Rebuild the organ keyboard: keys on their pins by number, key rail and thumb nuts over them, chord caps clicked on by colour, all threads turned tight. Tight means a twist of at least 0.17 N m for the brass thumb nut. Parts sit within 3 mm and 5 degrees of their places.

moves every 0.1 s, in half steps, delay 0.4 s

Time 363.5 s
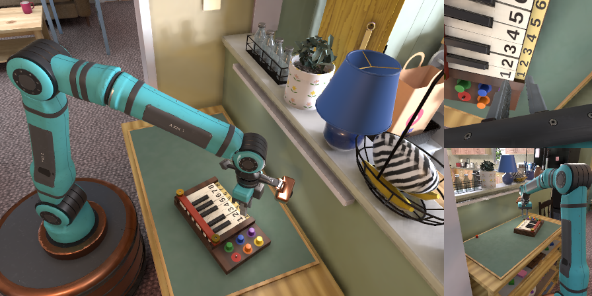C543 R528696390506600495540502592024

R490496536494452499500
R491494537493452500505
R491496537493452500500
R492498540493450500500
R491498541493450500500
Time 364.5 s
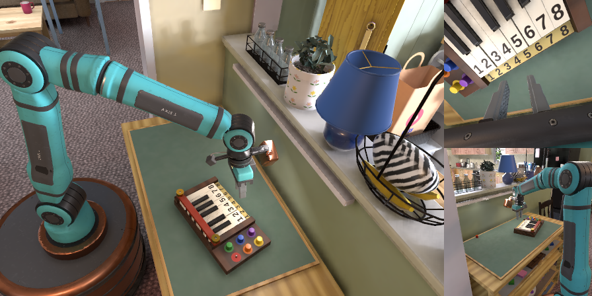C543 R525695406511599491469512594029

R493498542490450501500
R493498545492450502500
R493498545492452502500
R492498547491452504500
R492500547489452503500
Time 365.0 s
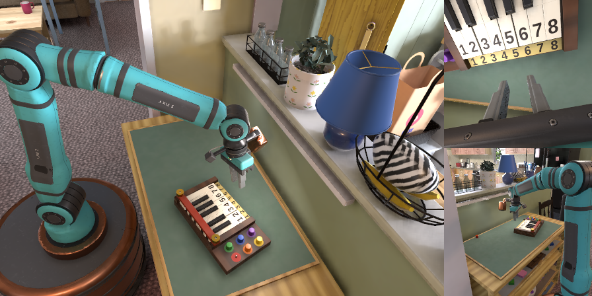C543 R524694414514598488438518576029

R493500550489452503500
R493500550489452503500
R493500550489452503500
R494500552488450504500
R495500553488452504500
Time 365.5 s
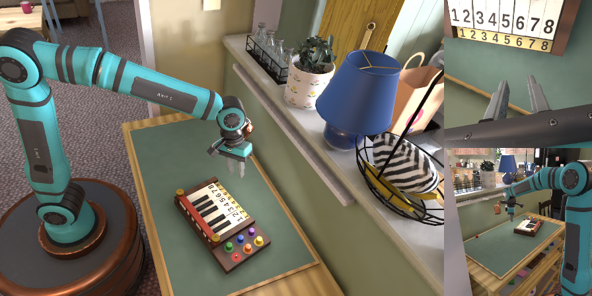C543 R522694424517598486415521548029

R496500556488452504500
R495502558490452505500
R494502560490452505500
R496502561488452504500
R496504563488452504500
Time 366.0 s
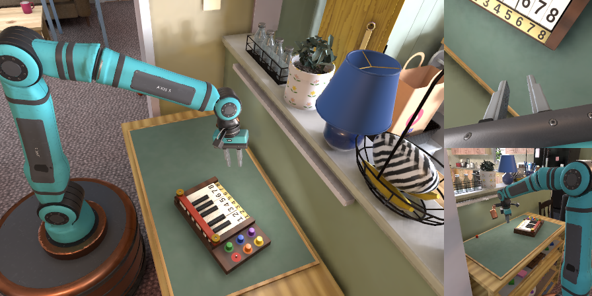C543 R522693435519597484403521513029

R496504568487452506500
R497506571487452506500
R499506574485452505500
R500506580485452505500
R499508586487454506500
